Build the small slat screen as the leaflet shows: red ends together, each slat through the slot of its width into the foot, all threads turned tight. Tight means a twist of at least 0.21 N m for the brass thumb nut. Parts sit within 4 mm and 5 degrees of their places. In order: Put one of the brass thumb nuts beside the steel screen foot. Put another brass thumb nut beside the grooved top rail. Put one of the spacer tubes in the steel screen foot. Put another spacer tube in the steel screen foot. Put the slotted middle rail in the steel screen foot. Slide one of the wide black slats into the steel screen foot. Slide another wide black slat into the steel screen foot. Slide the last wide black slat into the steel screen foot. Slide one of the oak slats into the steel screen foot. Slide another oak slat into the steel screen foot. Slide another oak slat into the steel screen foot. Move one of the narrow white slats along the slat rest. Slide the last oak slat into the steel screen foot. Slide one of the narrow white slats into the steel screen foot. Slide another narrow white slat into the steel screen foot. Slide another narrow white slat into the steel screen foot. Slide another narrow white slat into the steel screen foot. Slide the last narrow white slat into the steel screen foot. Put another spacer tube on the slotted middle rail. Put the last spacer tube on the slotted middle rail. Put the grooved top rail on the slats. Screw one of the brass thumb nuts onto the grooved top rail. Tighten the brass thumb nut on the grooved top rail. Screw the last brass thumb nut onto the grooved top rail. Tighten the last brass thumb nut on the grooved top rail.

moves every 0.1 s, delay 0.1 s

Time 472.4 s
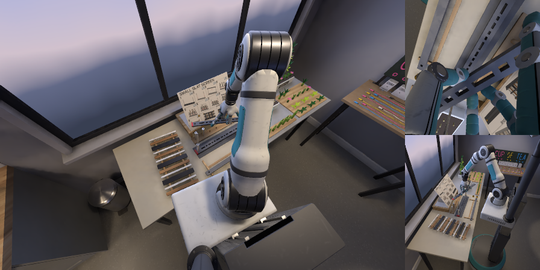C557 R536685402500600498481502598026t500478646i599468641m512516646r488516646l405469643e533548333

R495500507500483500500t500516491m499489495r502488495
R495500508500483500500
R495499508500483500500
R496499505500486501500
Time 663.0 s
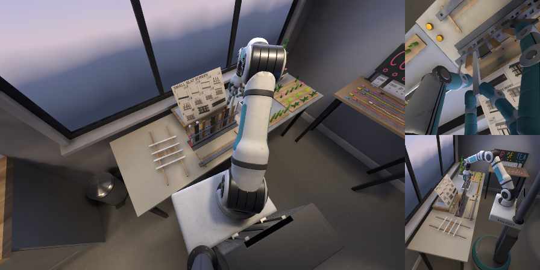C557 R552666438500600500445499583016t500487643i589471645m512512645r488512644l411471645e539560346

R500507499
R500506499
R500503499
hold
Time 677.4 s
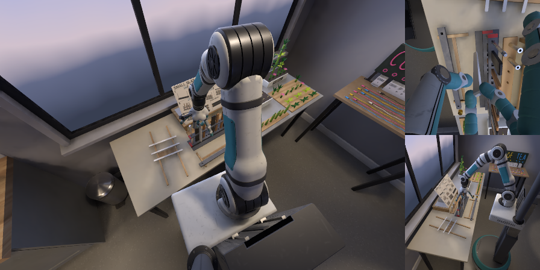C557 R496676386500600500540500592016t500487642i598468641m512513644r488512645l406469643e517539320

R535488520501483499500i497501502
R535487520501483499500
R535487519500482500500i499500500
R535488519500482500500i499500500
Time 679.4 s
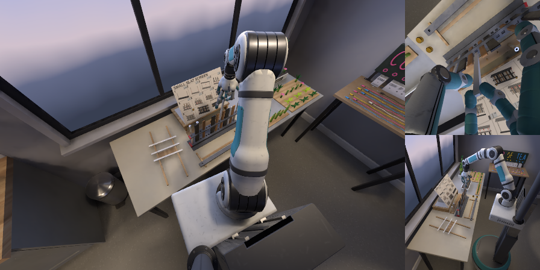C557 R534660424500600500445500583016t500487642i589471645m512513644r488512645l406469643e531548334

hold
R500499499
hold
R500499498
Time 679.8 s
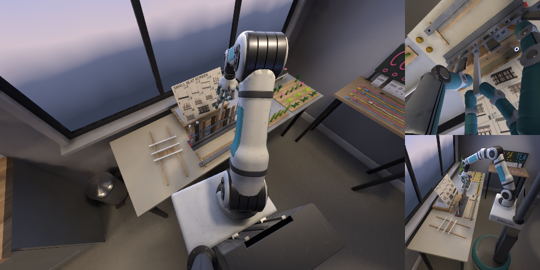C557 R534660424500600500445500584016t500487642i589471645m512513644r488512645l406469643e531548334

hold
R500499499
hold
hold
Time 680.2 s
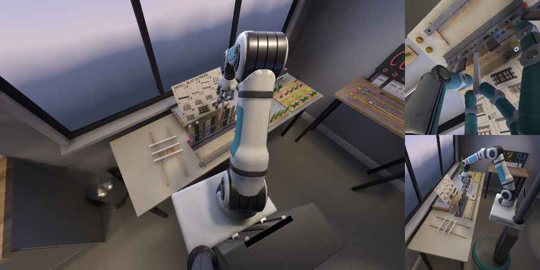C557 R534660424500600500445500584016t500487642i589471645m512513644r488512645l406469643e531548334

hold
hold
hold
hold
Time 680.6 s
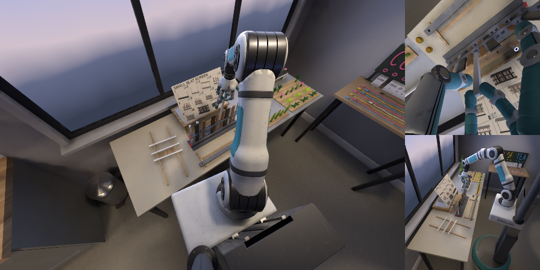C557 R533660424500600500445500584016t500487642i589471645m512513644r488512645l406469643e531548334

hold
hold
hold
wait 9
R500503499
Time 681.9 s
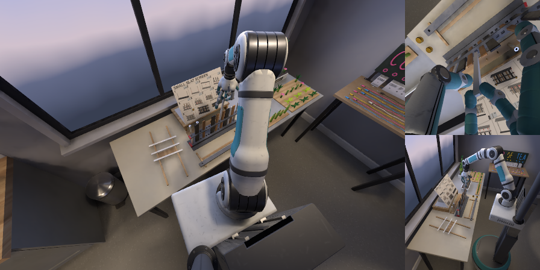C557 R533660424500600500445500584016t500487642i589471645m512513644r488512645l406469643e531548334

R500508499
R500511500
R500512500
R500511500
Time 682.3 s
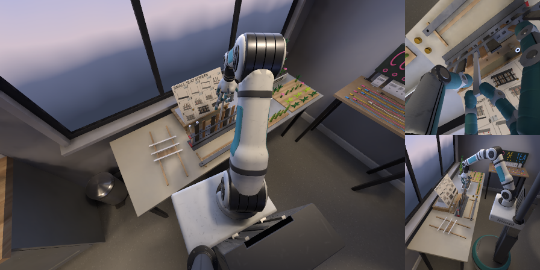C557 R533664424500600500445500584016t500487642i589471645m512513644r488512645l406469643e531549336

R500510499
R500509499
R501507499
R501503499
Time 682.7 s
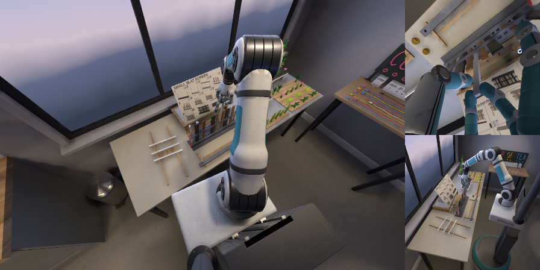C557 R533669424500600500445500584016t500487642i589471645m512513644r488512645l406469643e531551338

hold
hold
hold
R500499499
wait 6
R499502501499499499500
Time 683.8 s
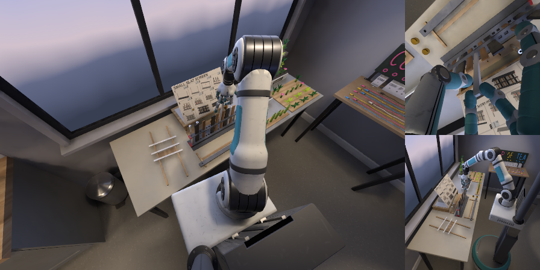C557 R533670424500600500445500584016t500487642i589471645m512513644r488512645l406469643e531552338

R497507504498498499500
R496518504498498499500
R498528503499498499500
R499534501
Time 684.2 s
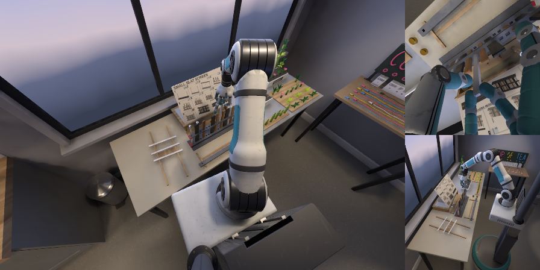C557 R532674426501600497443503582016t500487642i589471645m512513644r488512645l406469643e531555342

R500534499
R501530498
R501523499
R501515499
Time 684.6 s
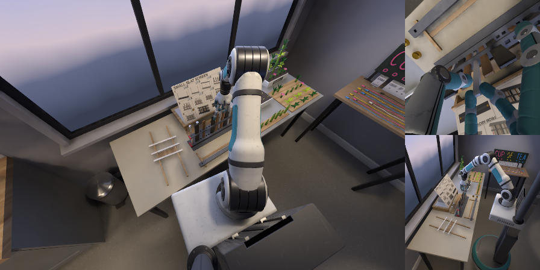C557 R532690426502600497442503582016t500487642i589471645m512513644r488512645l406469643e530562348

R500508498
R501503498t500496502i506498497m498502500r502502500l495498497
Rt500489503i513496492m502508501r497508501l490497493
R501499498t500484504i518494489m505511502r495512502l484495488
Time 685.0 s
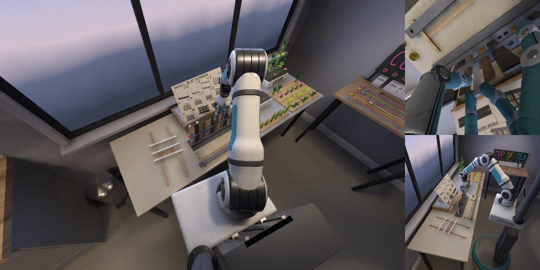C557 R532694426502600497442503582019t500484643i592470644m513514645r488513645l404469642e530565350

R501499498i514495490m505510502r495511502
R501499498i510497492r496508501l490497492
Ri507498494m503504501r496505501
Rm504503501r496504501
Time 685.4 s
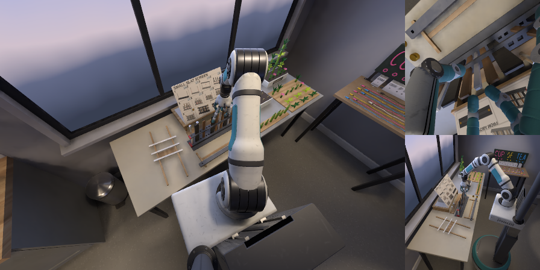C557 R533694425502600497442503582042t500470647i609465632m516523646r484524646l388464630e531564350

Rm503503501r498501501
Rm503502501r500499500
Rm501501500
Rm499499500
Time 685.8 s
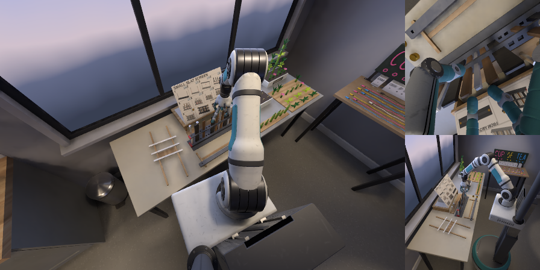C557 R533694425502600497442503582047t500470647i613463629m519526647r481526647l388464630e531564350

R500497499
R500493499
R499487498
R496481494500502500500
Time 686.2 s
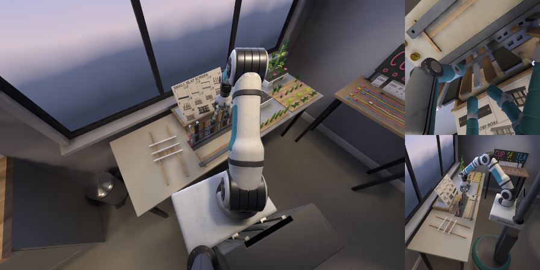C557 R532692425502600497442503582046t500470647i613463629m518525647r482525647l388464630e531564349

R490478487500505500500t500501500m499498500r501498500
R480484476500509500500t500504499i499500501m498497499r502497499l501500500
R471491466500513500500t500501500i501500500m499499500r501499500l499500499
R466495461500514500500l498499498
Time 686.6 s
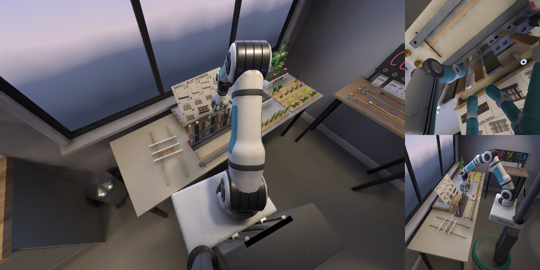C557 R526685418501600497451503587041t500472646i612463629m517523647r483523646l389464631e528557343

R466496460500515500500
R466497459500515500500
R466497459500515500500l499500499
R466497460500515500500
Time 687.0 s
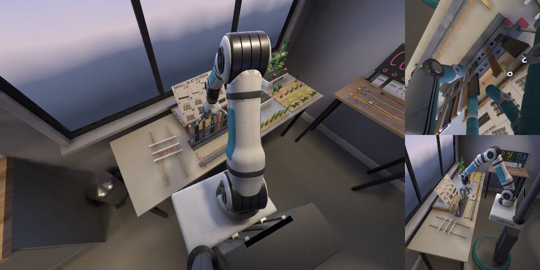C557 R512684402501600498470503595042t500471647i612464630m517524647r483524647l387463629e522548333

R466497460500515500500
R465497461500515501500
R465499462500515501500
R465503466500515501500
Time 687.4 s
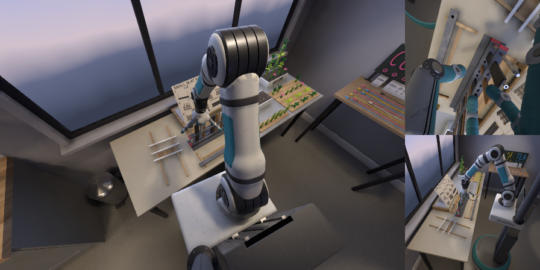C557 R495683383501600498496502600042t500471647i612464630m517524647r483524647l388464630e516542324

R464507471500516501500
R462513476499516500500
R461518481500515500500
R460523486500515501500
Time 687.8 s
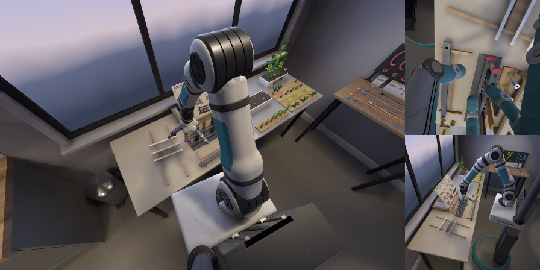C557 R478687371501600498520502598042t500471647i612464630m517524647r483524647l388464630e508541320

R459526490500515501500
R459528491500515501500
R459528492501515501500
R459528492501515501500
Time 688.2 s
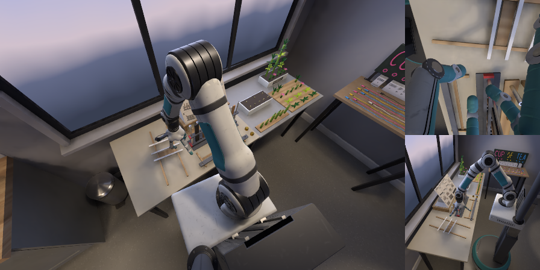C557 R459700366501600498542501591042t500471647i612464630m517524647r483524647l388464630e495549324

R459528493500515501500
R459529493500515501500
R459529492501515501500
R459528492501515501500
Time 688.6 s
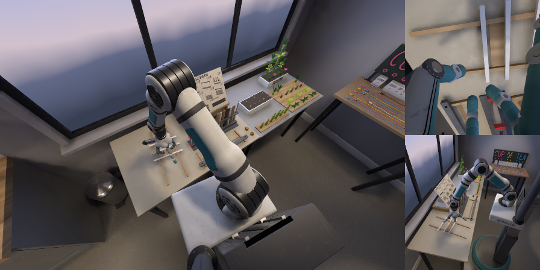C557 R440713363500600499562501578042t500471647i612464630m517524647r483524647l388464630e481561327

R458528492500515501500
R458528492500515501500
R460529493501515500500
R463530493501515500500
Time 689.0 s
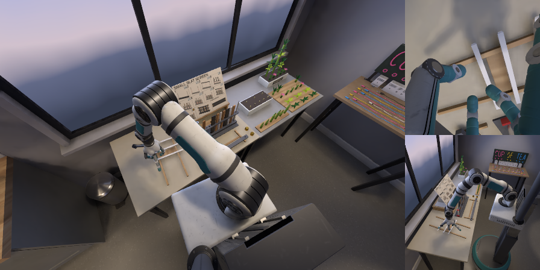C557 R421726359500600499579500562042t500471647i612464630m517524647r483524647l388464630e468576327

R468531494500515501500
R482528497501512501500
R495523499501508501500
R501511499
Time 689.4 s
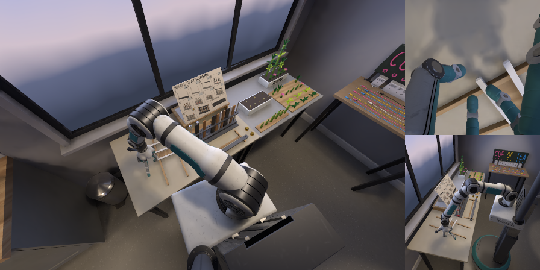C557 R410740357501600500590499545042t500471647i612464630m517524647r483524647l388464630e459592325

R502502500500501501500
hold
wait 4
R502498500
hold
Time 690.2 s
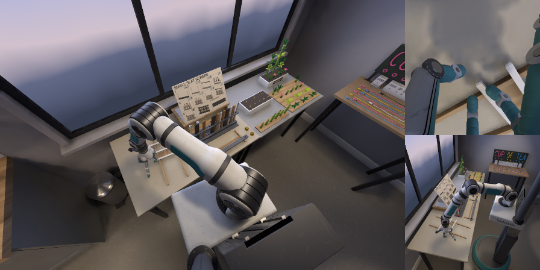C557 R410742357500600500590500543042t500471647i612464630m517524647r483524647l388464630e459595326

hold
R501500500
R502504500
R503509500
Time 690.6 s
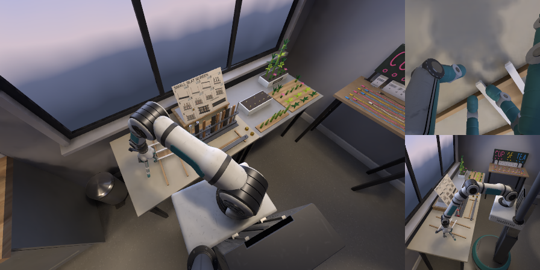C557 R410742358500600500590500543042t500471647i612464630m517524647r483524647l388464630e459595326

R503513500
R502513501t500502500m499498500r501498500
R502509500t500506500m497495500r503496500
Rt500509500m497495500r505493500
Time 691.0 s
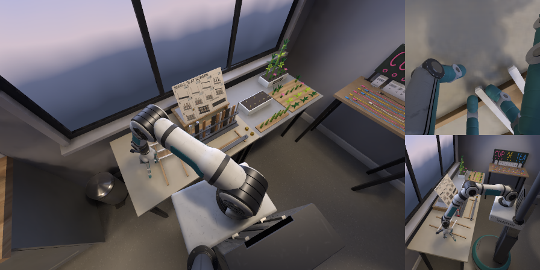C557 R410747358500600500590500543041t500472647i612464630m517523647r483523647l388464630e458600327

R501500499t500505500m496495500r503496500
Rt500505500m496495500r503495500
Rt500502499i501499499m499498499r501499499
Rt500502499i499500500m499499499r502499499l501500500
